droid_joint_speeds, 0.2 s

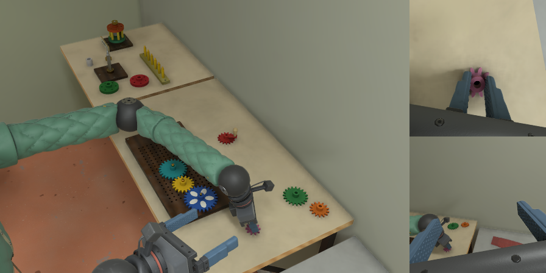R joints 46 60 -1 134 -120 65 16, 651 -360 424, 93 37 -7, 37 -90 25, 110. L joints 83 18 -80 88 -113 85 53, 883 -92 23, 33 -9 -94, -26 -96 0, 20. Torso joints 533. Base. Camera 475 -868 1121, 23 72 -65, 95 -30 1

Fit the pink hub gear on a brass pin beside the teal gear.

[0.00, 0.00, 0.00, 0.00, 0.00, 0.00, 0.00, 0.00, 0.03, 0.00, 0.02, 0.00, 0.03, 0.03, -0.01, 1.00, 0.000, 0.000, 0.000, 0.00]
